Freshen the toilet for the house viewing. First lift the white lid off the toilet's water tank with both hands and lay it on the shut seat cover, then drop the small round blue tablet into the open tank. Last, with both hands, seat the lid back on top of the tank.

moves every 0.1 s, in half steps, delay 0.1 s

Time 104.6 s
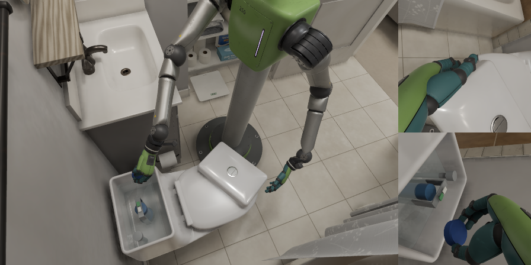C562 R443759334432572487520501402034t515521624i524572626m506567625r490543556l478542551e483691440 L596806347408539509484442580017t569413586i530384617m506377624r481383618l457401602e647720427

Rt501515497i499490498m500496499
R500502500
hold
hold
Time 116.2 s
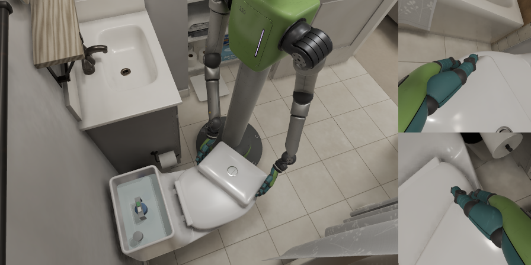C562 R526818374533541415429570506020t569588587i530621615m505624624r480617618l456601601e524733482 L584820345409541501479449584018t569413586i530385617m505374623r481388620l457403603e630729425

R543466460i496474509l502482506 L456488520m501525508r501516505l504508503
R544460462i496473509m502498501 L457482518i501506503m501526508r502515505
R544456462i496473509 L456476517r503514505l504507503
R546456463i496472509r501496502l503482507 L454476519i501506503m501527508r503514505
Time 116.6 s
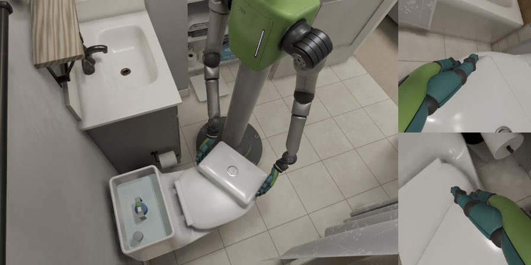C562 R526816373533540414429570506019t569588587i529620615m505624624r480614619l455600601e523734483 L584818345408540502479448583018t569413586i530385618m505374623r480387620l456403603e631728426

R544456464i496471509r501497502l504482507 L456476520r503513505l505507503
R544458464r501497501 L456478520m501528509l505507503
R544462464i497471508r501498501l504481506 L454480519i501506502r503512504l505507503
R544466464i496470508l504481506 L454486519505510512500m501529509l505507504
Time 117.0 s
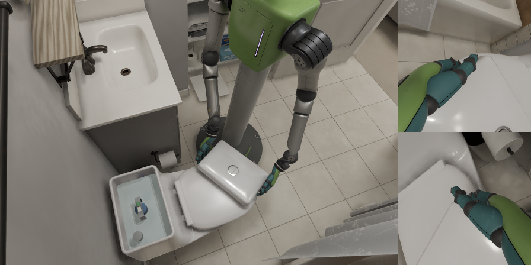C562 R526813373533540414429571506019t569588587i530619616m506624624r480614620l456600602e521734485 L584815345408540501479448583019t569413586i530384618m505373623r480386620l457402602e633727428

Ri496470508r501499500 L456490520m501530509r503512504l505507504
Ri496470508r501500500l504482506 Lr503511504
Ri496470508 Li500506503m501531509
Ri495469508m500499500r500501500 Lm501532509r503511504
R544468464i495469508m499500500 L454488519r503510504
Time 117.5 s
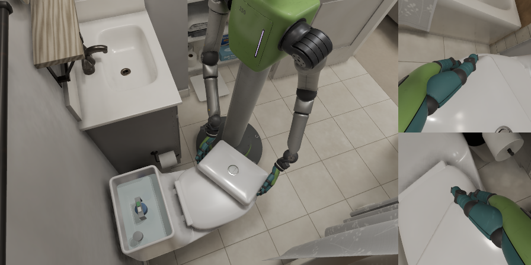C562 R526812373533540414429571505018t569588587i531618616m506623625r481615619l457599602e521734486 L584814345408540501479449583019t569413586i530384617m506373623r481386619l457400602e634727428

R544462464r500501500l504482506 L456480517i500506502m500533509
R544452464i495468508r500501499 L456470517r503510503
R544442464 L456460514m500534509r503510503l505509503
R542434465489500485500m500501500 L453450512i500505502r503509503
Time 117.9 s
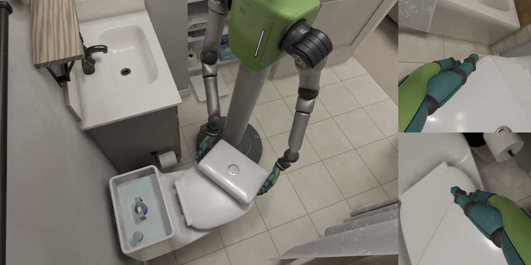C562 R526809373533539414429571505018t569588587i531618616m505623624r481616619l457599602e520734487 L584811345408540501479449583019t569413586i530384617m506373623r481385619l457400602e635726429

R537426464i495468508 L450444509508512512500m500535509l505509503
R533418460492502485500 L448436502509514511500r502508503
R530412457492502485500i494468508 L443428495508516509500m500536509r502507503
R527408451490504484500 L440422490506516508500
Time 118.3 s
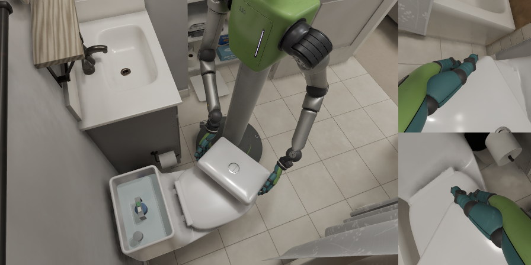C562 R524796371531540414431572508018t569588587i531617617m505624624r481616618l457599602e516734491 L582798341408540503480448583019t569413586i530384617m506374623r481386619l457401602e646720428

R518406449490506484500l504482506 L435418483509516508500m500537509l504508504
R514406448492506485500 L429418478510516506500r502507503
R509410447492506485500 L423420475508518507500r502506503
R508414446492506485500i494469507 L420422473508518507500
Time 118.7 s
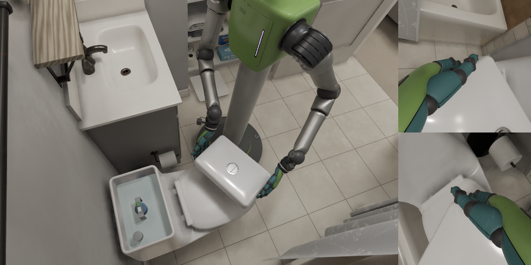C562 R519783367527540412433573513018t569588587i531616617m505624624r481616618l457598602e515733490 L576785334410542508482447583019t569413586i530384617m506374623r481385619l457400602e652717422

R503414444492508485500 L417424473509518508500i500504502
R499416443492508482500 L415428473509518508500r503506502l505510504
R496420444490508484500 L413430472509520508500
R495422442492508485500 L410434472509520508500
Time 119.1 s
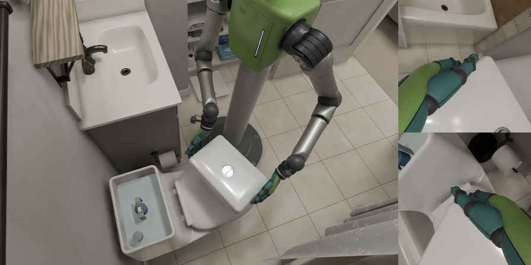C562 R512771362521541411436574519018t569588587i531616617m505624624r481616618l457598603e513732485 L566771324411544515488446583019t569413586i530384618m505374623r481384619l457401602e652718411

R492424442492508485500l503483506 L409438473509518508500
R489426443491508486500 L408442475509518508500r502505502
R485432444492508488500 L405446475509520508500
R483434443492508488500l504483506 L405448475508520509500l504510505
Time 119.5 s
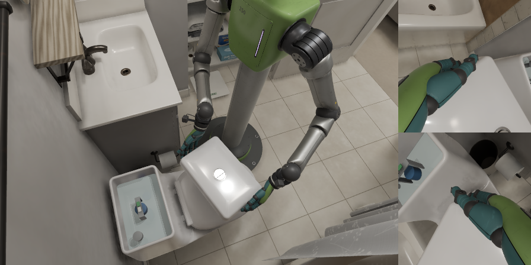C562 R502760356515542411439575525018t569588587i531616617m505624624r481616618l457599603e510730478 L553760314414544524494444583019t569413586i530384618m506374623r481385619l457401602e647720395

R481436443491508489500 L403450477506518508500
R478438443491510489500l504484505 L402452478508518507500i500504501r502504502
R474442445491508489500i493469507 L401456480509518508500
R471446445492508491500 L400460481509518508500i500503501l505511504
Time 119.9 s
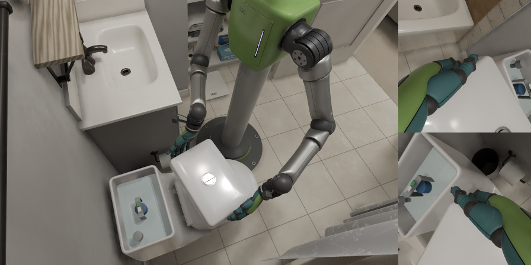C562 R491753350508543410441575531018t569588587i531616617m505624624r481616618l457598603e508727470 L538752304416545531501444583018t569413586i530385617m505374623r481384619l457400602e637720378

R468450445492508491500 L397464484508518507500r502504502
R468452445492508491500 L397466484508516507500l505511504
R464454447492508491500 L394468484508516507500
R460460449492506491500l503486504 L393474489506516505500r502503501
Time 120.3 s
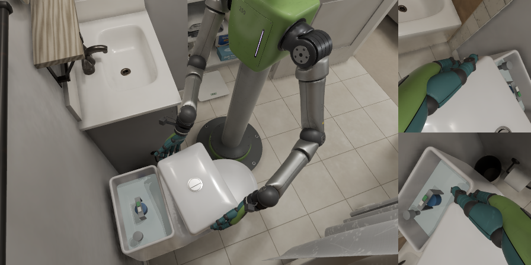C562 R477747345502545411444574537017t569588587i531616617m505624624r481616618l458597603e504722462 L522747295419544538507443582019t569413586i530384617m505374623r481384619l457402603e622718363

R457464449492506491500 L390476492506514505500
R454468452494506492500i493470507l503487504 L389480496506514505500
R450472454494506492500 L388484498506514505500
R450480457492504493500l503488504 L390492502505512504500m501537509r502502501
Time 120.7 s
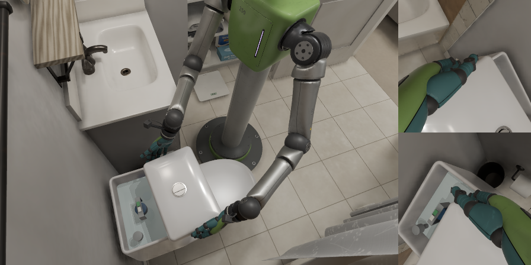C562 R460746340496547412447574542017t569588587i530616617m505624624r481616618l457596603e498714453 L501745287423545544512442581019t569413586i530384617m505374623r481385619l457402603e598713352

R451486459492502493500l503489504 L394498506503510505500l505509503
R457494465492502493500 L406506513503508505500l505508503
R465500470l504490504 L418512518503506505500r502501501l504508503
R480506472494498495500 L434518524i500502502l504507503
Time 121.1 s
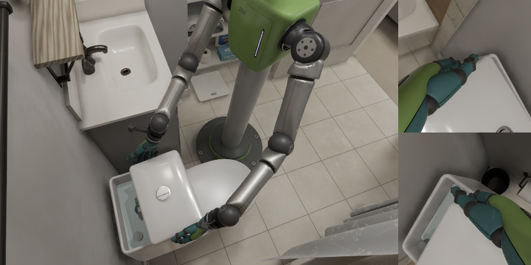C562 R448750338494548412448574544017t569588587i530616617m505624624r481616618l457597603e494709449 L487749284424546546514443581018t569413586i530384617m505374623r481385619l458403603e584709349

R491506471 L448518526503504505500r502501500l504506503
R505502470l503490504 L459516528r501501500
R515496468i493471507 L465510528i500503501m502536508l504506503
R521488467 L471502527505506504500
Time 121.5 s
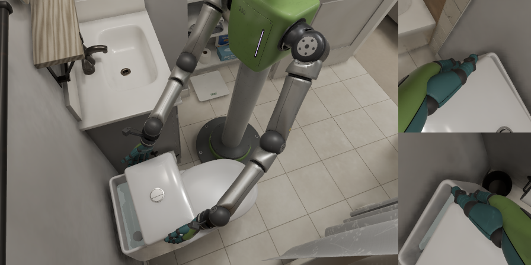C562 R442757338494549413448573545017t569588587i530616617m505624624r481616618l457598603e492705446 L481756285424546545514444581019t569413586i530384618m505374623r481384619l457402603e575706350

Rl504489504 L473490527i500503500
R523472467491498495500
hold
Rl504489504
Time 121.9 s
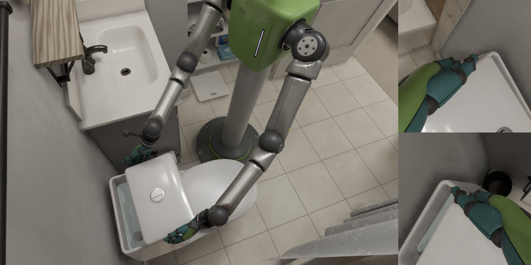C562 R442758338493549413448573545018t569588587i530616617m505624624r481616618l457599602e493704445 L481757285424547545513444582018t569413586i530384617m505375623r481384619l457401602e574706350

R523474467 L473486527
R523478464 L471492530506506505500r501501501
R522482466 L470496532
R522484466l504489504 L468498533
R522484466492498493500 L467500535506508505500i500502502r500501500
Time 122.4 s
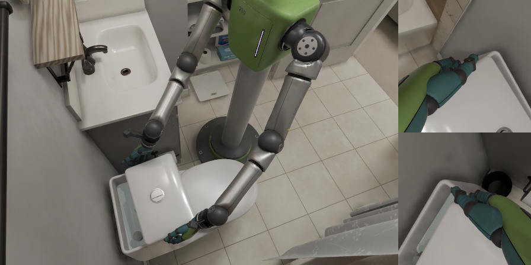C562 R442760338493549413448572545018t569588587i530617617m505624624r481616618l457599602e493704444 L481759285424548544512444582018t569413586i530384617m505374623r481383619l457401602e573706351

R522484466 L467502535
R523484464492496493500l504488504 L468500533506506505500
R526484464 L468498533m502537509r501502501
Ri493469507
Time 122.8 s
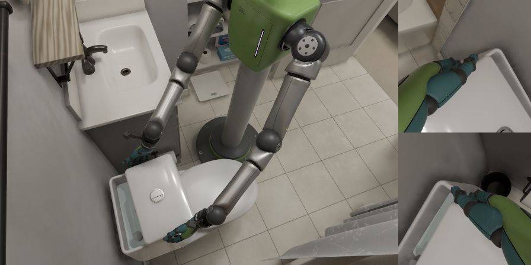C562 R441762338493551414448571547018t569588587i530618617m505624624r482614619l458600602e493702443 L480762286425549544512444582019t569413586i530383617m505374623r481383618l457401602e572706351

R526480464r498503499l503488505 L471488530i499504501
Ri493468508r497504499 Lm503537509
Rm500500499r497505499l503487505 Li500504501l505509504
Rr497506498 Li500504502r500502501
R523480464490498494500i493467508r496506498 L473488527506506505500
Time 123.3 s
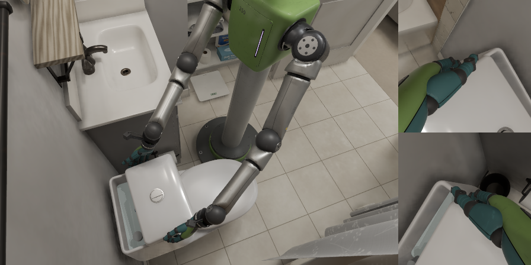C562 R441763338493552415448571547018t569588587i530618616m506624624r483613620l457600602e493702442 L480763286425549544512444582019t569413586i530383617m505374623r481383618l457400602e571706351

R521482467r496507497l503486505 L475488523i500505502
R517484475490498494500 L477488520505506507500
R514488481491498495500r496507496e494490495 L480486517503506505500
R512488484494500495500i494469507r496508496e490488496 L482486514i499504502l505509503
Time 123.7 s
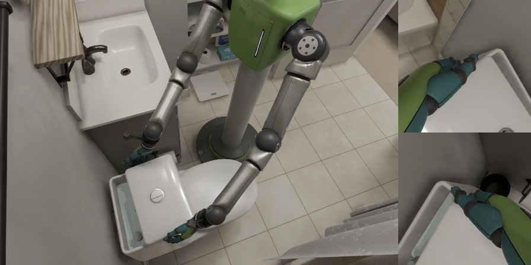C562 R441763338492552415447570548017t569588587i529615618m506624624r482612621l457597603e492701443 L480763286425550543512445583017t569413586i530385617m506376624r481385619l457402603e571706351

R508488485r496510495e494490495 L485486511502504504500l505508503
R509488487494498495500i495472506r496512494l504490504e495492496 L486486509r499499500
R508490488495498496500i495474505r497513493l505492503e495492496 L488484508502504504500i499502501m502533507r499498499l504505502
R505490491497498497500i495476505r497515493l505493503e494490495 L486484507500504503500i499501500l504504501
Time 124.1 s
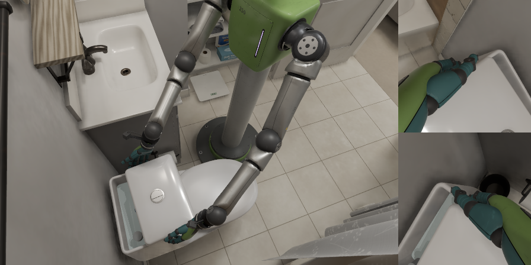C562 R440763339492552415448571548015t569588587i529611619m506624624r481610621l456595604e490701443 L481763285424549543511445583015t569413586i530387618m506378625r482386620l458405604e571705351

R507492492500498497500i495478504r497517492l505494502e494490495 L488486505499502502500i500499500m502531506r499497498l504503501
R507494495i495480504r497517492l505495502e494490495 L488488505i501497499m502527505r500499499l504503502
R507496495500500497500i495483504r496518491e495492496 L492498509500502500500i501497499m502521504l501502501
R507498495501500496500i496486503r496518490l504492504e497490495 L492502509m503517503
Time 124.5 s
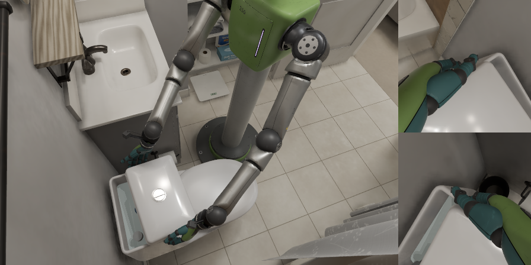C562 R439763340490553416448570549012t569588587i528605621m506624624r482612621l458600602e489700444 L481762283424551541510447584010t569413586i530385618m506390628r481383618l461406605e571705350

R505500494500500494500i497491502r499505497e498490493 L493506508502502501500m502512503l497496498
R504498495500500497500i499494501r502491505l501493502e497492495 L499506504502502501500m502510503l497495498
R503502500500500497500i500496501r503489506e496494499 L503506503500502500500m500508502l496496498
R502502501500502497500i501502499r502492504l499496501e494496500 L503506500501500498500m500504501l498498499
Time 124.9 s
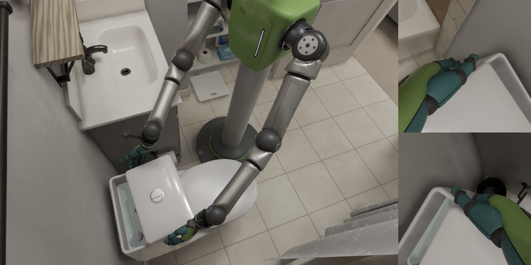C562 R439765341490555417449569552009t569588587i526599623m506624624r480620617l462595605e487699444 L481763283425552540510448585010t569413586i530384618m509391629r481383618l458402603e571705351

R500500503501502498500i502506498l498498500e494496500 L503504500501498498500m499501500
R500500503i503511497l497499500e496496499 L503504500m499498500
Ri503513496l497500499 Lm498495499
Ri502511497l497502499 L501500498m498492498
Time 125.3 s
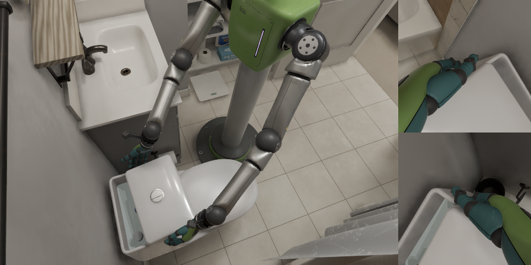C562 R439765342490556418449568553014t569588587i529609620m506624624r481617618l459594604e486698444 L481764283425552540509448585011t569413586i530384618m508389629r481383618l457401602e571705351

R500500500i501507498l497503499 Lm497489496
Rl498503499 Lm498490496
Rl499503499
R502500501l500502499 L503500500498500499500
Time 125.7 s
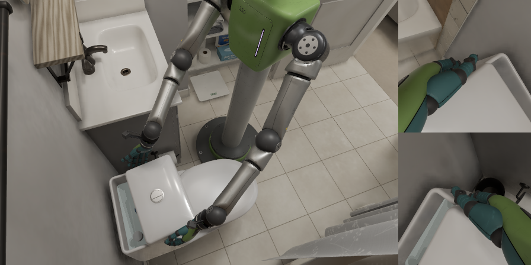C562 R439765342490556418450569552017t569588587i530616618m506624624r481617618l457597603e486698444 L481764283425552540509448585017t569413586i530384618m506378625r481383618l457401602e571705350

R512498505504500501500 L509500505494498498500
R523498510507498501500e486504517 L518500510491498498500
R539494513511494499500e475502523 L528500519487498497500
R549494519514492499500e473500524 L534500527483496495500
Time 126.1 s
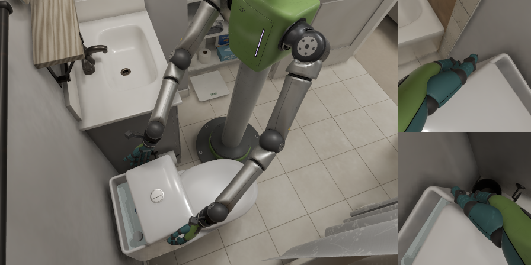C562 R444764344492560420448566555017t569588587i530616618m506624624r481617618l457599602e484699447 L485764285425557535506453588017t569413586i530384618m505376624r481383618l457401602e579711353

R561492519517490499500e473496522 L541500536481496494500
R565492520517488499500e476490516 L541498538481498494500
R565494520517488496500e485494511 L539498537481500494500
R558494516514490496500e495500506 L536498534484500494500
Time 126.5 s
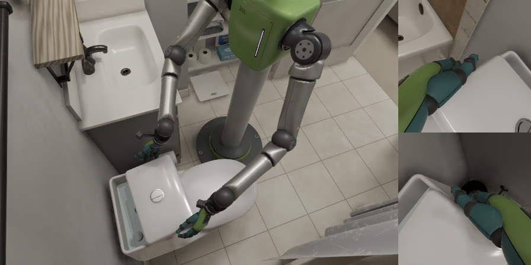C562 R457763348497568427445560558017t569588587i530616618m506624624r481617618l457599602e480699450 L493764291428564525502465594017t569413586i530384618m505376624r481383618l457401602e591718358

R546494505507492495500 L523498531491502498500
R532496494500494497500 L508498528499504502500
R519496485495494496500 L496500526506506502500
R516494479493496496500e498490493 L492504525509508502500r500501501
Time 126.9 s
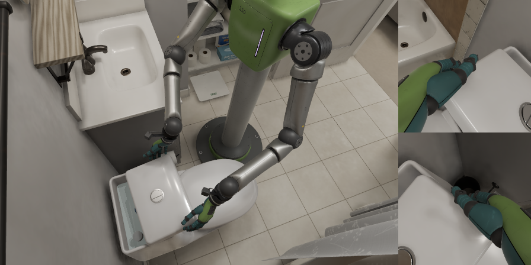C562 R466762349502571429443559557017t569588587i530616618m506624624r481617618l457599602e479699451 L497763297429567523503471596018t569413586i530384618m505374623r481381617l457401602e600721363

R513492482493498496500i500499500e495486490 L486506525509508502500r500505503
R517490478493498496500m500499501e498486490 L483508528m500507504r500509505
R520490475493498496500i500495501m500497502r500496502l501496502e501488487 L481510531507504504500m500511505r501512507
R521488473490498496500i500493503m500494503r501493503l501494503e501488487 L479510533510506504500m501514507r501516508
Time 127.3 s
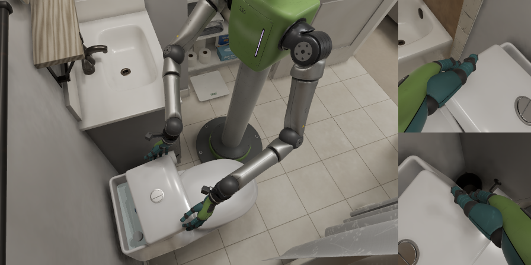C562 R467762347504570428443561556023t569588587i530622614m506629621r480622615l456604600e478696450 L496763300429566525505469595023t569413586i530384618m504365618r480371612l457401602e601722364

R522488472i500491504m500492504r501491505l502492504e502490489 L479510530512506505500m501518509r502520510
R521488470i500490505m500490505r501489506l502490505e503490487 L479512530m502522511r502524512
Ri500488506m500489506r501487506l502489505 L479512530m502525512r503526513l501501501
Ri500487506m500487506r501486506l503487506 Lm502528513r503529513
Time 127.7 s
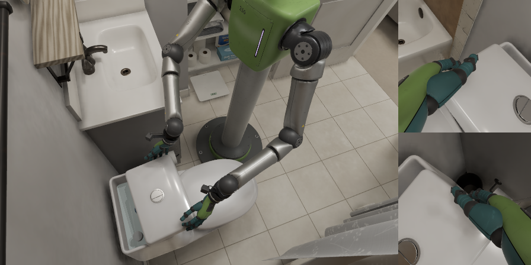C562 R467761347504570428443560556024t569588587i530623614m505630621r480623615l456605599e477695449 L496763300429566525505469595024t569413586i530384618m504363617r479370611l457400602e601722364

R521488473i500485506m500486506r501485507l503486506 Lm502530513r503531514
Ri500485506m500486506r501484507l504486506 Lm502533513r503534514l501502501
Ri500485506m500485506r501484507l504485506 Lm502535513r503537514
Ri500485506m500485506r502483506l504485506 Lm502536513r504538513
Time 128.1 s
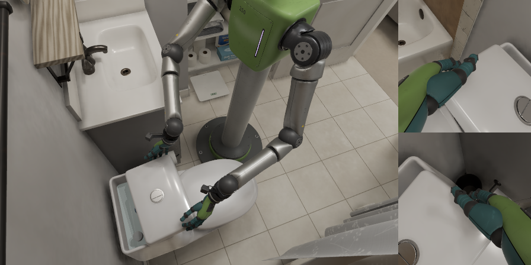C562 R467762347503570429443560557021t569588587i531619615m505628622r480621617l456602600e477695449 L496763300429566525505470595022t569413586i530384618m505366619r480373613l457402603e600722364

Ri499484507m500485506r502483506l504485506 Lm502538513r504540513
R527486466m500485506r502483506l504484506 L477508536m502539513r504542512l500499499
R529486464485496492500i499485506m500485506r502483506 L475506534512508508500m502540512r504542512
R529484461i499484506r502483506l504484506 L474504536m502541512
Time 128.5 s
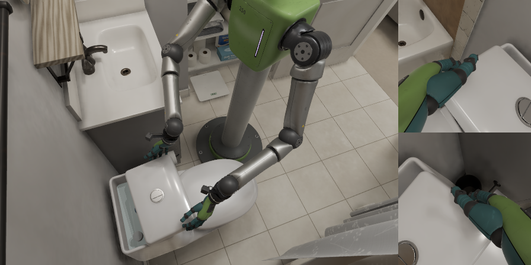C562 R467762348503571429443559557019t569588587i531618616m505626623r481619617l456601601e477695449 L496763299429566524505470595021t569413586i530384618m505369620r480376614l458402603e601722364

Ri498484506m500484506r502482506 L473502537
R529480461l505484506 L471500536512508505500m503540511
R526478461485498490500i498483506r502481507 L471498533512508505500m504540510
R520480459m500484506l505483505 L465498531r506538510
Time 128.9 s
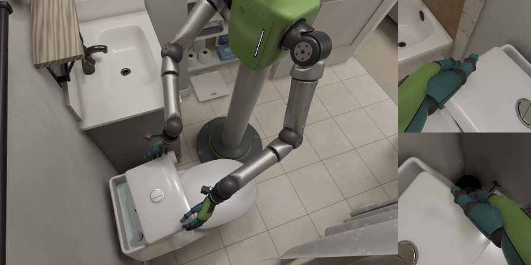C562 R466761348503571429443559557019t569588587i531617617m505625623r481618617l456600602e477694450 L496763298429567524505471595020t569413586i530384618m503371622r478378616l457401602e600722363

R516482458484498491500 L459498528r507538510
R511480457481498491500m501484506r502481506l506483505 L452500524510510506500m505538509
R508480454481500491500r502481506 L448500523510512506500m506537509r508536509
R508482451483502493500m501484505 L443500519511514509500
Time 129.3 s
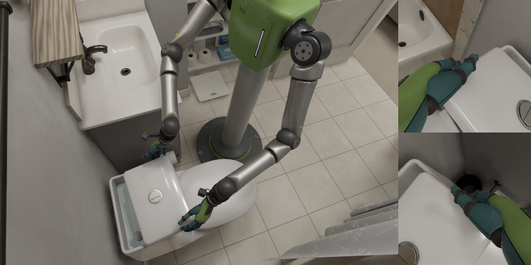C562 R463761347504570428445561557015t569588587i531612619m505624624r480617618l456599602e477694449 L493763296430567525505469595018t569413586i530384618m503374623r478381617l457401602e596720361

R507482450483504493500i497489504 L440500514509516508500m507536509r509535509
R505482449481504491500i497490503l507484505 L436500513509516508500
R504482450480504493500i496491503r502481506 L434498514508516509500
R501482450480504493500i496492503 L435498517
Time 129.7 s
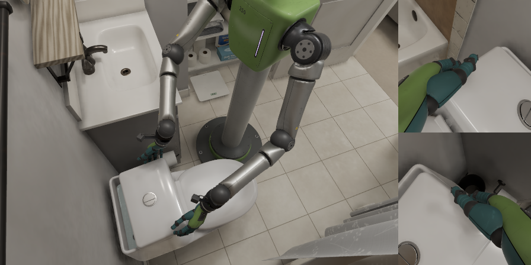C562 R459761344501568427447563557015t569588587i531612619m506624624r481617618l456599602e478693447 L487763292431567528509469595018t569413586i530384618m504375623r479381617l457401602e590717358

R499480449i496493503 L436496518m506536508r508535508
R495480451480500493500i496494502r502480506 L438496520
R497482452480498493500i496495502 L439496524m506535508r508534508
R498482453480498493500i496496502l507484505 L441496525506510508500r508534508
